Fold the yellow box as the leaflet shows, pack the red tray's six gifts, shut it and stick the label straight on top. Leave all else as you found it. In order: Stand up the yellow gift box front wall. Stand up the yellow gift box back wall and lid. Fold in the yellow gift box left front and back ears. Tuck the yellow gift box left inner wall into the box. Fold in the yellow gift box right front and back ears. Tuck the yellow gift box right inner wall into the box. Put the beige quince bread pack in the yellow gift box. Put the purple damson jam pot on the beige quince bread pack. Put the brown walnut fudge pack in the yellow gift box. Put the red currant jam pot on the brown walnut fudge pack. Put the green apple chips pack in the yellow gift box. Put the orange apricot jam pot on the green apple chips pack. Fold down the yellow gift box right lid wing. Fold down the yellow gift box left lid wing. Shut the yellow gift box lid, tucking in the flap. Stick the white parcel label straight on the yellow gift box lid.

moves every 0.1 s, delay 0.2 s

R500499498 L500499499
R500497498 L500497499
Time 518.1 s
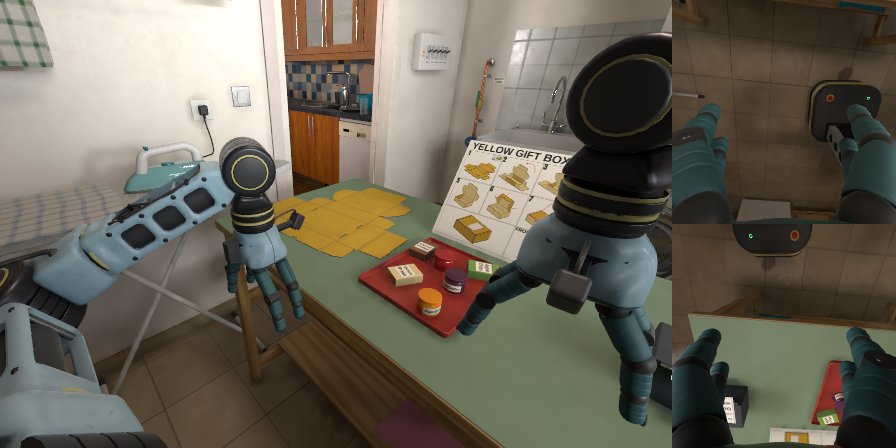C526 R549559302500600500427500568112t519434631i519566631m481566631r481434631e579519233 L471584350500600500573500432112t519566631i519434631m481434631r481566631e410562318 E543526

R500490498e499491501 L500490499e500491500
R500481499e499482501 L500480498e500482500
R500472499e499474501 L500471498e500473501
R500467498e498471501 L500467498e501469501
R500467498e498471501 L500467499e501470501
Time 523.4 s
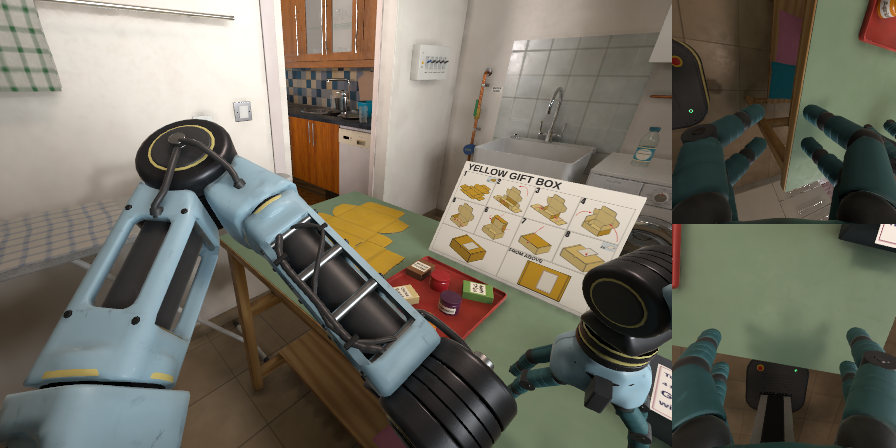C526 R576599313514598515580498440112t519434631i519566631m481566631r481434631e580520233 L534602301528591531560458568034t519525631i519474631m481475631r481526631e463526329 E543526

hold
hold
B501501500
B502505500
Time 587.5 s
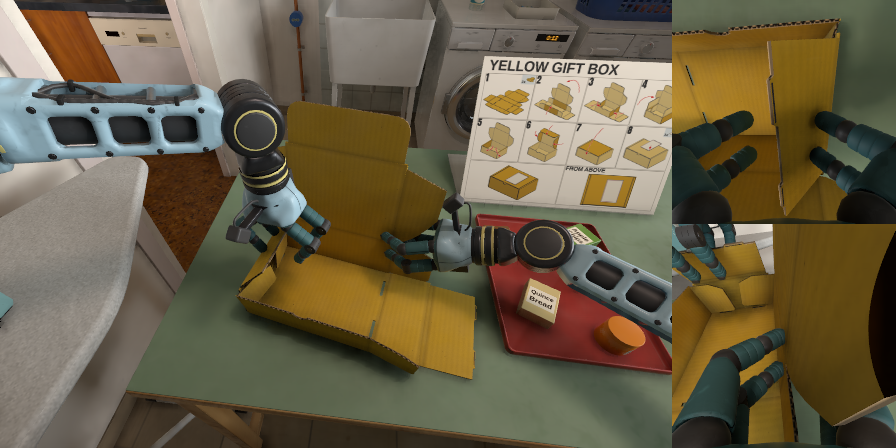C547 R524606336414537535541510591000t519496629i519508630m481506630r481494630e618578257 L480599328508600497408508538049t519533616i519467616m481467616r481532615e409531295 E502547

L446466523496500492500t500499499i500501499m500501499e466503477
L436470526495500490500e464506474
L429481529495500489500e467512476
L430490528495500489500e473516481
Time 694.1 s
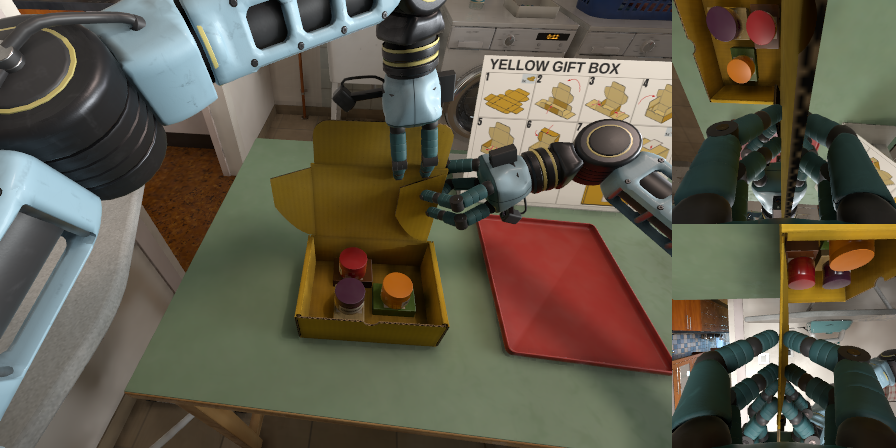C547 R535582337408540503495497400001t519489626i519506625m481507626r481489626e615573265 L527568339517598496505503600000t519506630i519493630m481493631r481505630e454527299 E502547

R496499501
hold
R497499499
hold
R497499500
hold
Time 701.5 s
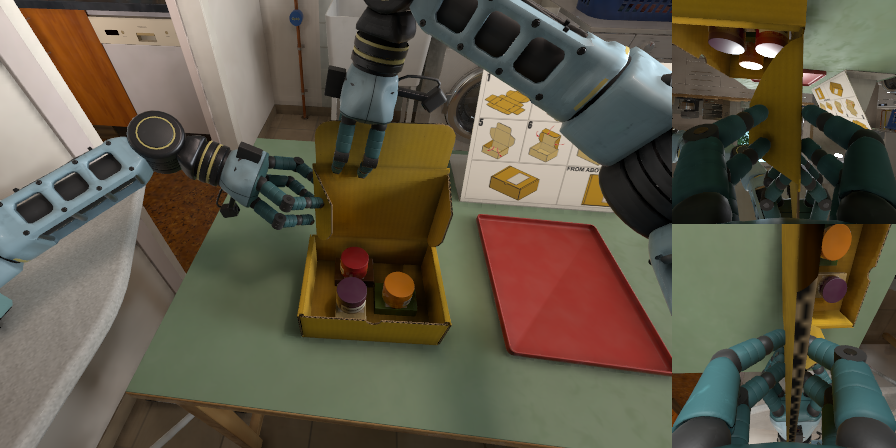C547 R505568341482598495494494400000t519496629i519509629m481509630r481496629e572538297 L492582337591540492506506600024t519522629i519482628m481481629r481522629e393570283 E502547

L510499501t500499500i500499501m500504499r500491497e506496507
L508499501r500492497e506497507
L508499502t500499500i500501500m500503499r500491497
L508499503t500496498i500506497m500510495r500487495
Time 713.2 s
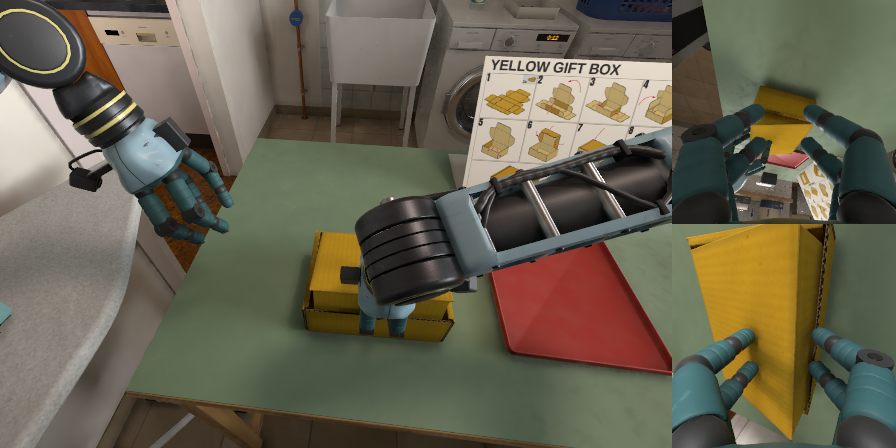C547 R516598307504594534491535407051t519466631i519533631m481533631r481465631e587529290 L459574321542591496486511598035t519525631i519474631m481474631r481525631e384529267 E502547

R500508497478500503500r500500499e501515504
R500507498484500502500e498511504
R500506498
R500504499495500500500
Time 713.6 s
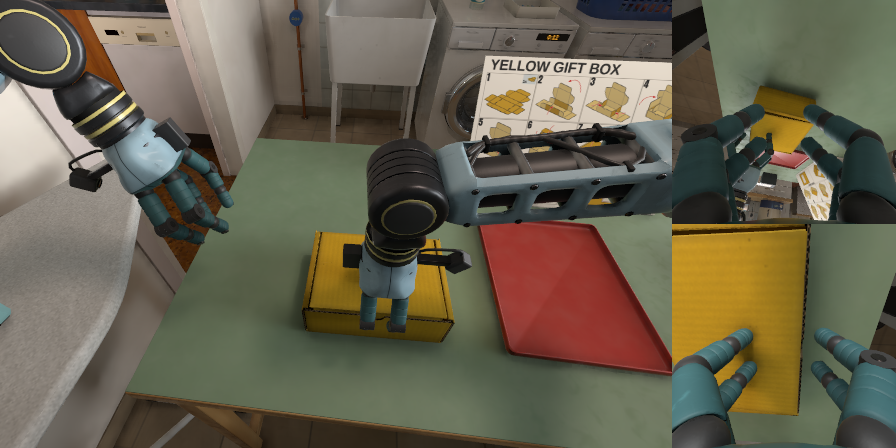C547 R515601306500600504491504401056t519464631i519536631m481536631r481464631e590535290 L459574321542591496486511598035t519525631i519474631m481474631r481525631e384529267 E502547

R501503499t500501500r500499500
hold
hold
Rr500499501 E498500
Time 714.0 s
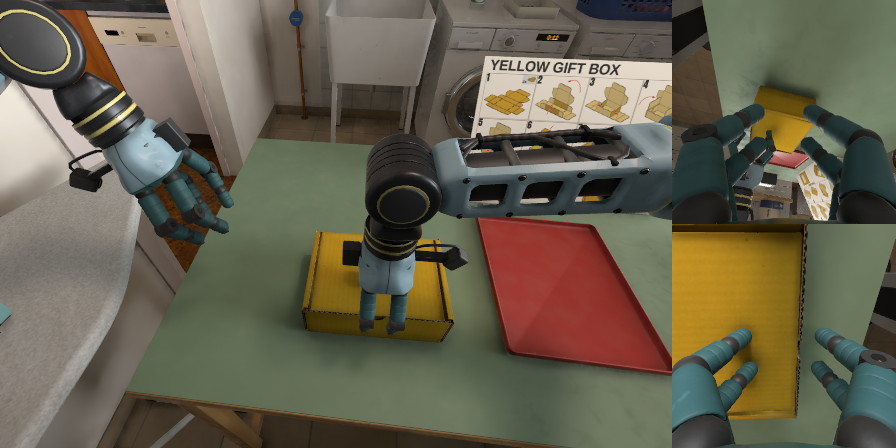C547 R515602306500600499491499400057t519463631i519536631m481536631r481465630e590537291 L459574321542591496486511598035t519525631i519474631m481474631r481525631e384529267 E502547

R501502499t500502501 E484500
E457500
Rr500498501 E423500
Rt500502500 E393500
E374500
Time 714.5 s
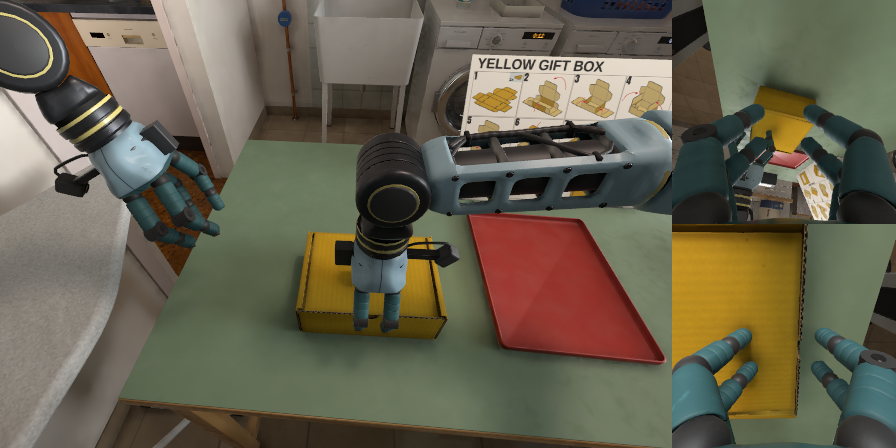C547 R511602306500600499497499400057t519463631i519536631m481536631r481465631e586537296 L454574319542591498481511598035t519525631i519474631m481474631r481525631e382529261 E499547

E372500
Rt500503500r500497500 E386500
E415500
hold
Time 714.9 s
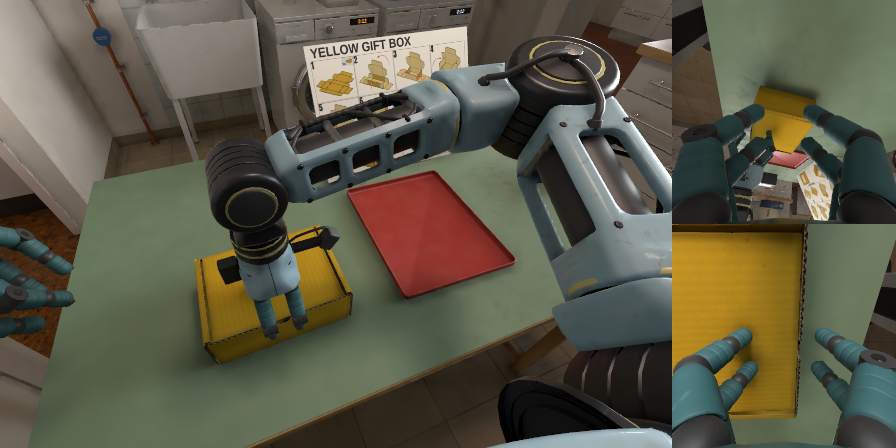C547 R474602303501600499543499410057t519463631i519536631m481536631r481465631e546537329 L418574288538591518438511578035t519525631i519474631m481474631r481525631e381529203 E471547

hold
Rr500497500
Rr500496500
hold
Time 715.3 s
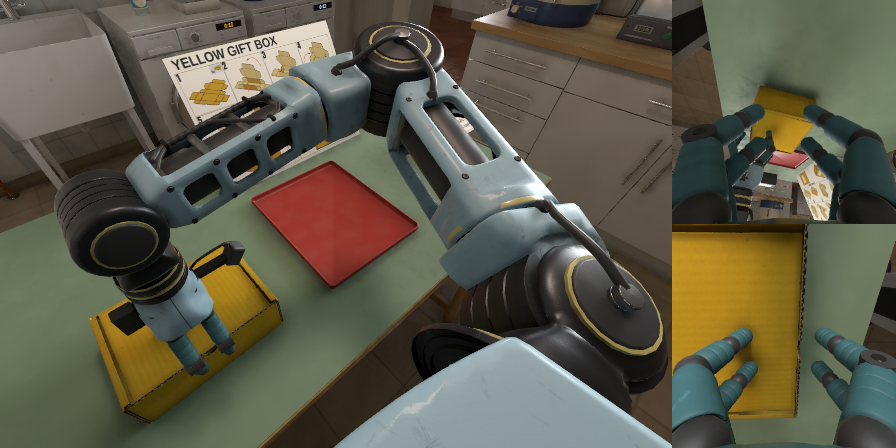C547 R455602293501600499567499426056t519464631i519536631m481536631r481465631e516537338 L405574262532591528418511557035t519525631i519474631m481474631r481525631e394529170 E455547

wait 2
R502488499
R502474499r500499501
R502458499t500501500r500501501
R502453501499502500500t500506500i500494500m500494500r500506500e507482497
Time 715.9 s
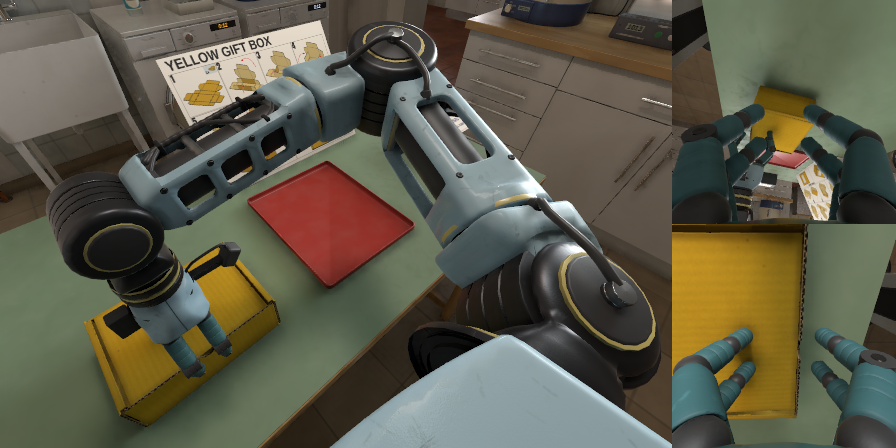C547 R454602292501600499568499426055t519465631i519536631m481536631r481462631e515537338 L405574261531591528418511556035t519525631i519474631m481474631r481525631e395529170 E454547

R504462509498513501500t500512500i500488500m500488500r500511500e515485500
R506477519497525503500t500512500i500488500m500488500r500512500e524492505
R508489527496535504500t500506500i500489500m500490500r500512500e531499508
R509494531496540505500t500503500i500495500m500495500r500506500e535502509
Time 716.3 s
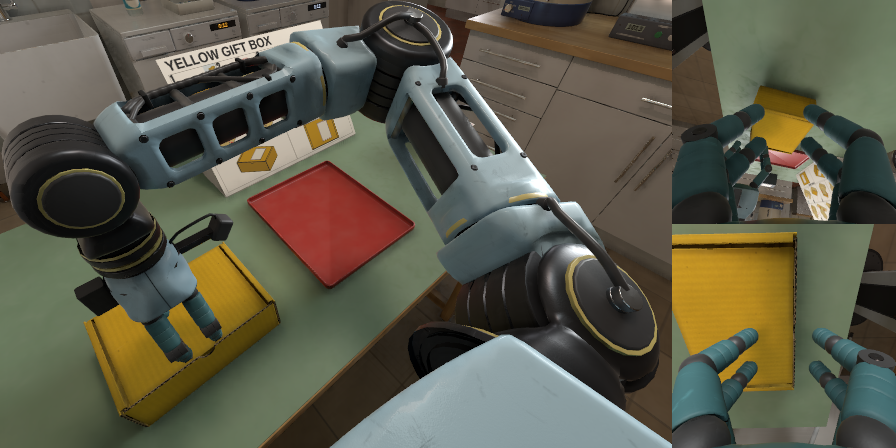C547 R455589293501600498565498424044t519471631i519532631m481531631r481466632e517532337 L405574261531591528418511556035t519525631i519474631m481474631r481525631e395529170 E454547

R510496532496542504500i500499500m500499500e535504508
R510496532495542504500t500505498i500495498m500495498r500506498e535504506
R510496532495542504500t500501500i500498500m500498500r500503500
R511496533494542504500i500499500m500499500r500502500
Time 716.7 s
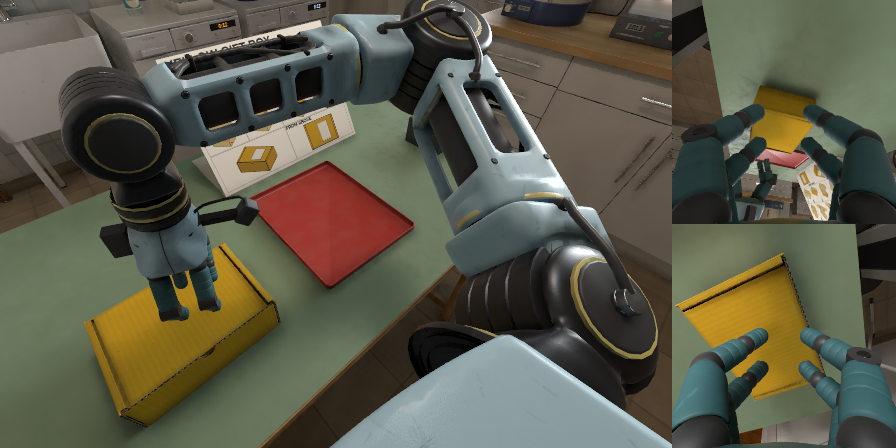C547 R457586302495600495529496404028t519478631i519523631m481523631r481476632e528532339 L405574261531591528418511556035t519525631i519474631m481474631r481525631e395529169 E454547

R512496533494542504500
R513496533494541504500t500499500
R514496533493541504500
R514497534492541503500e533507498
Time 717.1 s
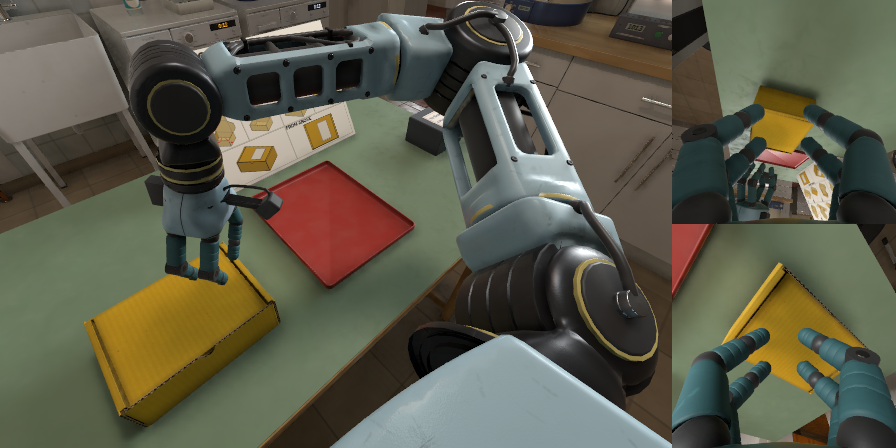C547 R460584312487599492483490402025t519479631i519521631m481521631r481479631e540534341 L405574261531591528418511556035t519525631i519474631m481474631r481525631e395529169 E454547

R515497534492541503500
R515497534491541503500
R516496534491541503500
R517497534491541503500
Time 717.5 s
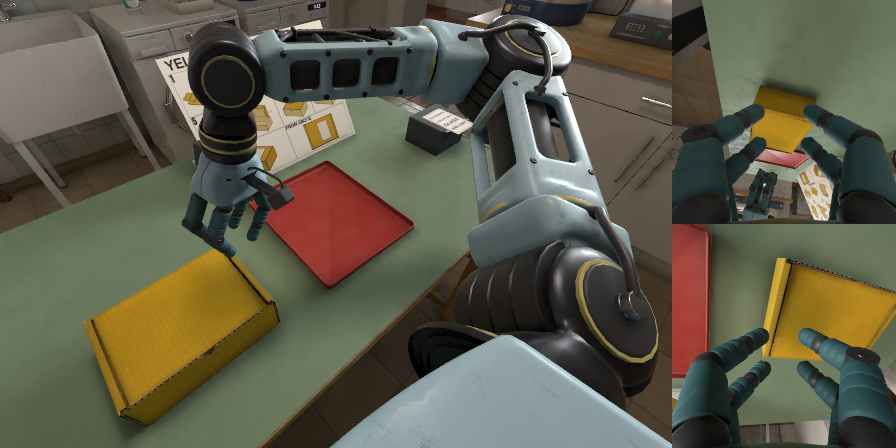C547 R464583323479597491442481421026t519479631i519521631m481521631r481479631e551537341 L405574261531591528418511556035t519525631i519474631m481474631r481525631e395529169 E454547

R518497534490541504500
R519498534490541504500
R520498534489541504500
R520498535489541504500
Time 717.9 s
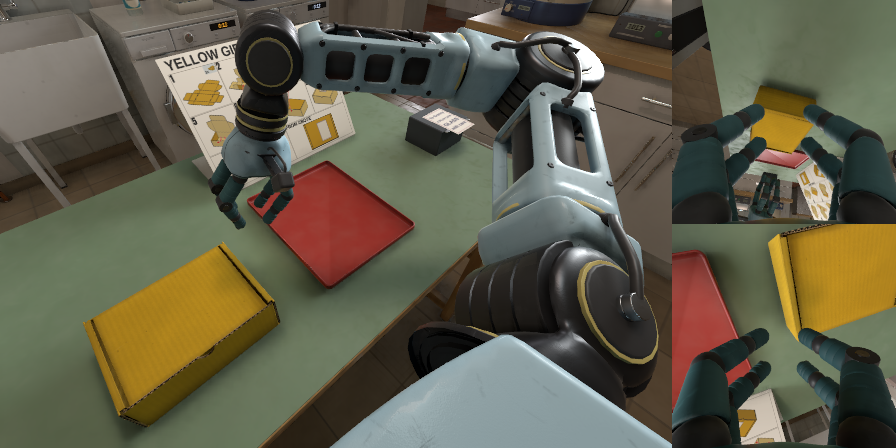C547 R469582334472596493415471456026t519479631i519521631m481521631r481479631e560540339 L405574261531591528418511556035t519525631i519474631m481474631r481525631e395529169 E454547

R521498535489540504500
R522498534488540504500
R523499534487540504500
R524499534487540505500
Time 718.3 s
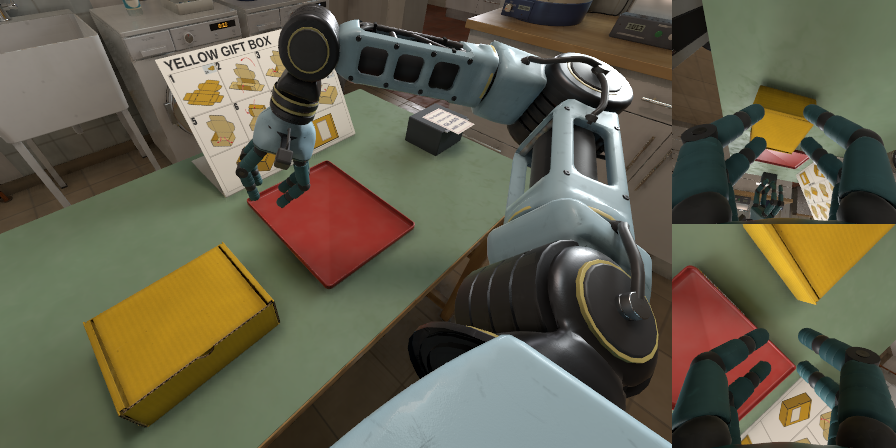C547 R475582346464593495407464502026t519479631i519521631m481521631r481479631e569545336 L404574261531591528418511556035t519525631i519474631m481474631r481525631e394529169 E454547

R524499533487540505500
R525499533487540505500
R526500533486539505500
R527500533486539506500
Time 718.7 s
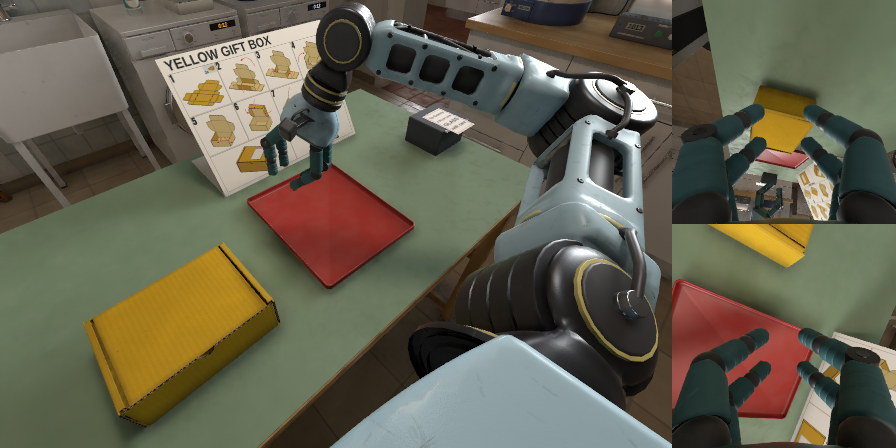C547 R482581357458591499420463547026t519479631i519521631m481521631r481479631e575549332 L404574261531591528418511556035t519525631i519474631m481474631r481525631e394529169 E454547

R528501532486539506500
R528501532485539506500
R529501531485539506500
R529501531485539507500
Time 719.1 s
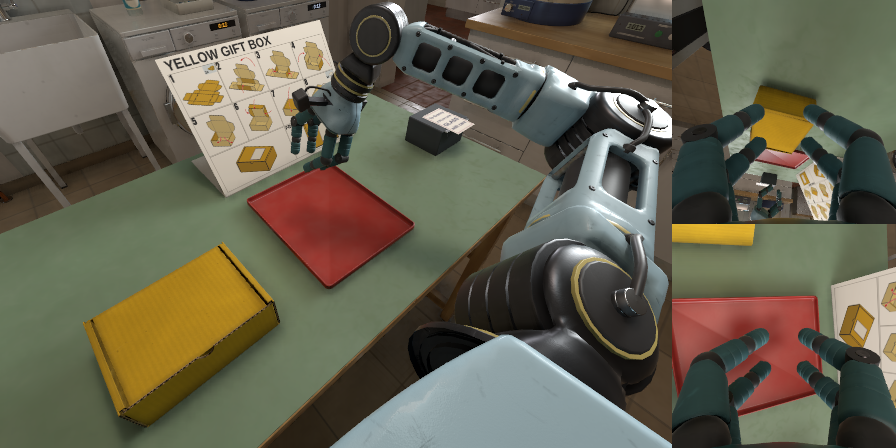C547 R490581368453588504451470581026t519479631i519521631m481521631r481479631e581552329 L404574261531591528418511556035t519525631i519474631m481474631r481525631e394529169 E454547

R531501530485539507500
R532502530485539508500e510509491 Le500499501
R532502529484538508500
R532503529484538509500
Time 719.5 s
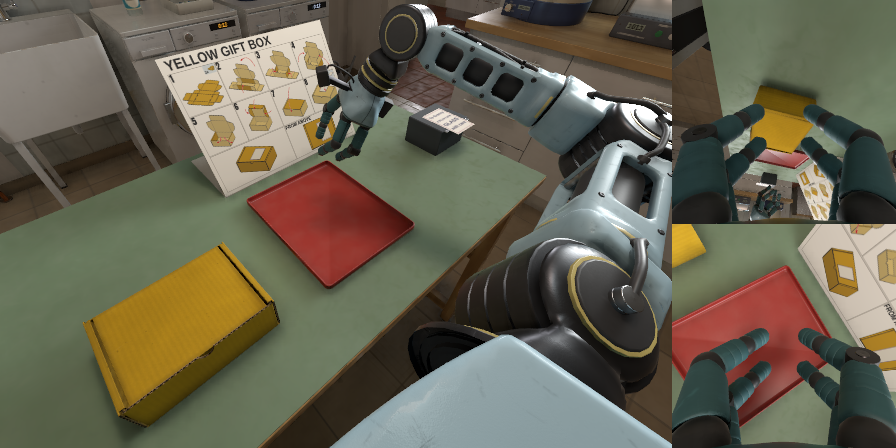C547 R499582378449586510492484598026t519479631i519521631m481521631r481479631e585554325 L404574261531591528418511556035t519525631i519474631m481474631r481525631e394529169 E454547

R533504528484538509500
R534504527484538509500
R535504527484538510500
R535504526484537510500
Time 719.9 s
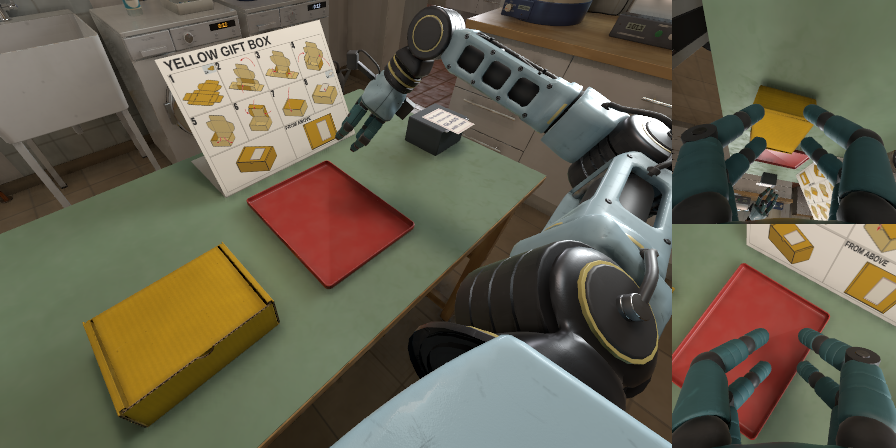C547 R509583388447583517534503594026t519479631i519521631m481521631r481479631e587556323 L404574261531591528418511556035t519525631i519474631m481474631r481525631e394529169 E454547

R535504525484537510500
R536505525484537510500e503507495
R536505524484538511500e503507496
R537506523484538512500
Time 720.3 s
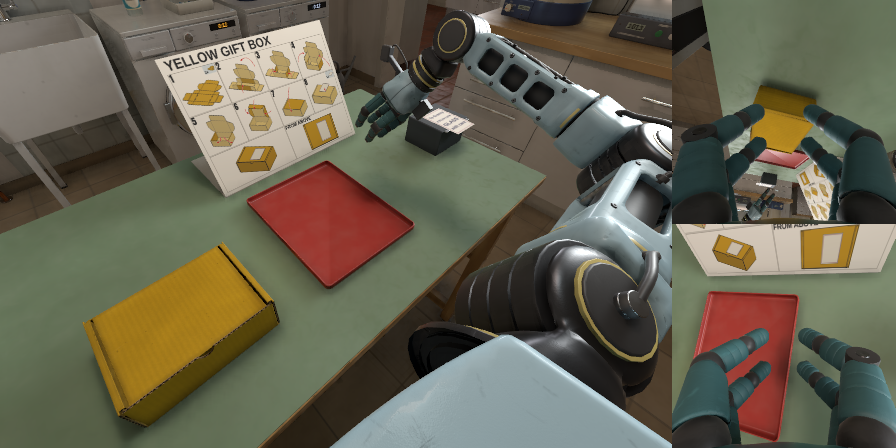C547 R521584397446581524567524570026t519479631i519521631m481521631r481479631e589557320 L404574261531591528418511556035t519525631i519474631m481474631r481525631e394529169 E454547

R537507521484537512500
R538507521484537512500
R538507520484537513500
R538507519484537513500
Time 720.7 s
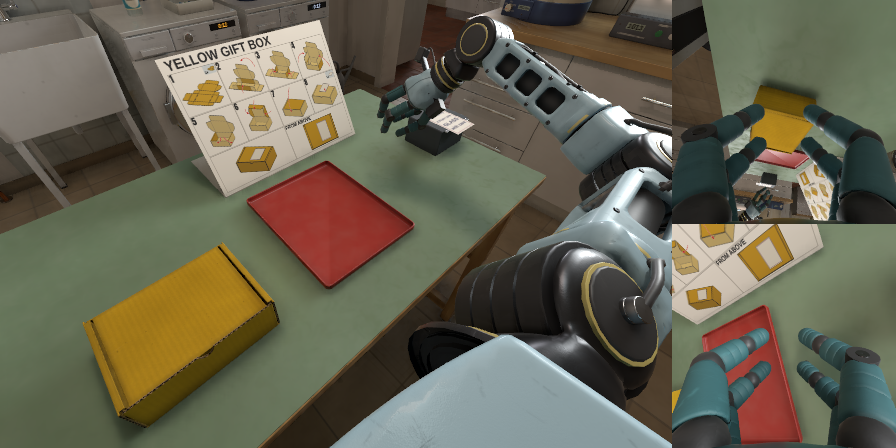C547 R532587405447579531584544531026t519479631i519521631m481521631r481479631e590559319 L404574261531591528418511556035t519525631i519474631m481474631r481525631e394529169 E454547

R539508518484537514500
R539508517485537514500
R539508517485537514500
R537508515486535513500
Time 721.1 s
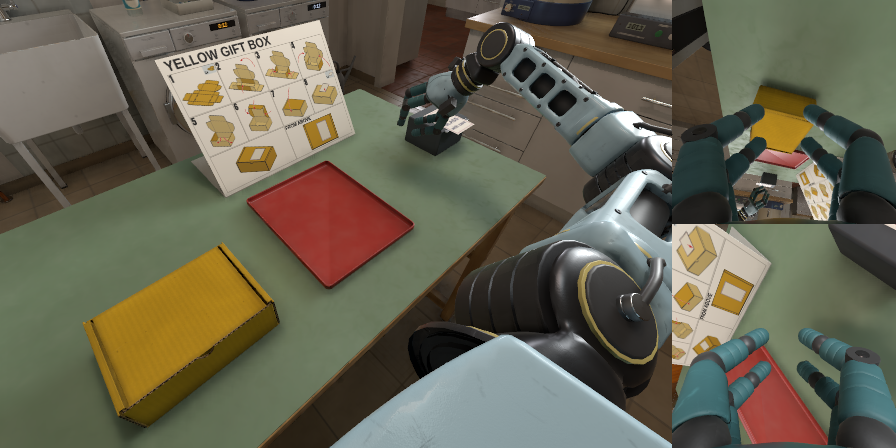C547 R545589412450578538580558487026t519479631i519521631m481521631r481479631e591559318 L404574261531591528418511556035t519525631i519474631m481474631r481525631e394529169 E454547

R527505511489525509500
R515503505494514505500
hold
hold
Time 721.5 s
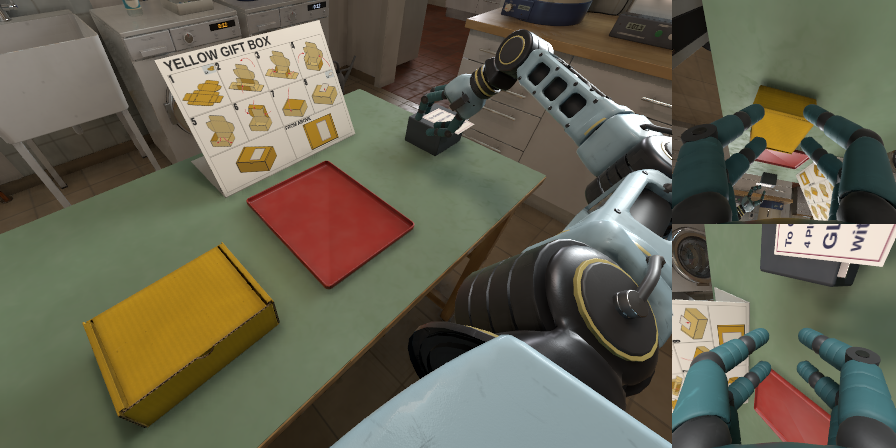C547 R556592417454577544559564450026t519479631i519521631m481521631r481479631e591559318 L404574261531591528418511556035t519525631i519474631m481474631r481525631e394529169 E454547

hold
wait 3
R499498498
hold
hold
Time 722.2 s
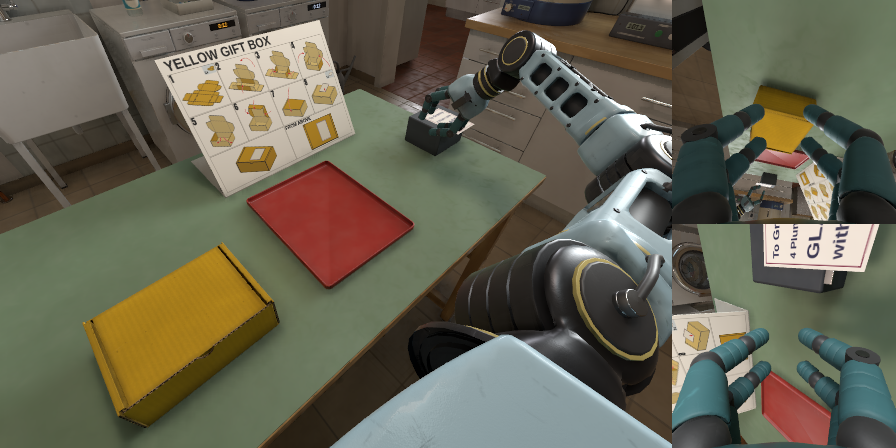C547 R558592418454577544555563446026t519479631i519521631m481521631r481479631e591559318 L404574261531591528418511556035t519525631i519474631m481474631r481525631e394529169 E454547

hold
hold
B500496498
B501484492
B502470484
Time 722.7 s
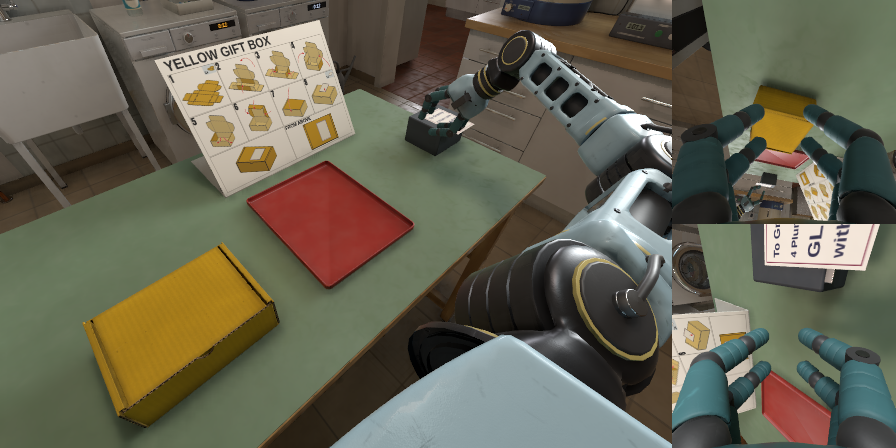C547 R558592418454577544555563446026t519479631i519521631m481521631r481479631e591559318 L404574261531591528418511556035t519525631i519474631m481474631r481525631e394529169 E454547

B503460479
B503459478
B503466482
B502481490
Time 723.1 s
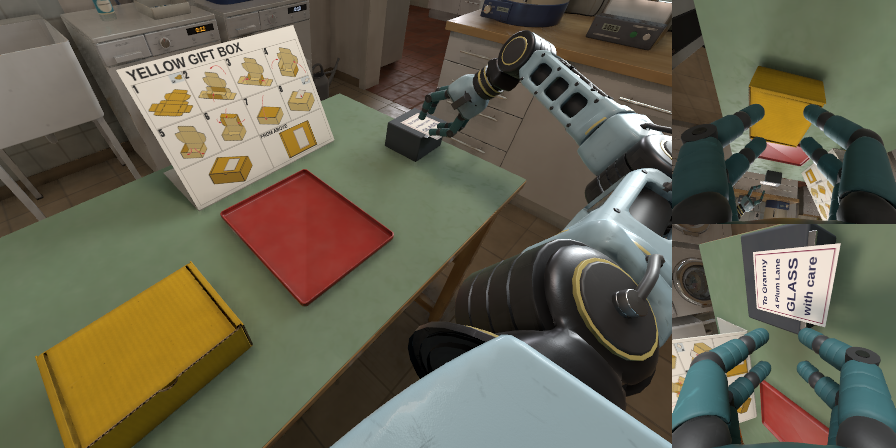C547 R558592418455577544556563446026t519479631i519521631m481521631r481479631e589559317 L405574262531591528418511556035t519525631i519474631m481474631r481525631e393529167 E454547

R496493494
hold
hold
hold
